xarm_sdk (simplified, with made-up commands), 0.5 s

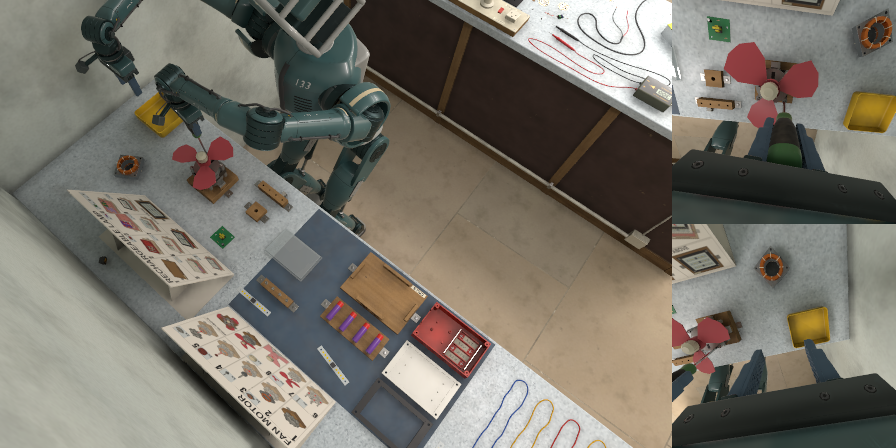R 472 -323 295, 1 0 -100, 18 -98 0, 56. L 402 -114 251, 0 0 -100, 6 -100 0, 29. Base. Camera 599 780 1422, -25 -31 -92, -77 64 0
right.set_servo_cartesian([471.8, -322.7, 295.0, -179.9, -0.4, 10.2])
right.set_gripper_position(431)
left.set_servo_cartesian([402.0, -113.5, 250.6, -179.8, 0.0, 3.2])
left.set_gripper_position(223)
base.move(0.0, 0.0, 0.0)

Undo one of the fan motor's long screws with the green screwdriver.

right.set_servo_cartesian([471.7, -322.8, 294.9, -180.0, -0.4, 10.2])
left.set_servo_cartesian([401.4, -116.7, 250.9, -179.8, 0.4, -65.9])
left.set_gripper_position(8)
base.move(0.0, 0.1, 0.0)
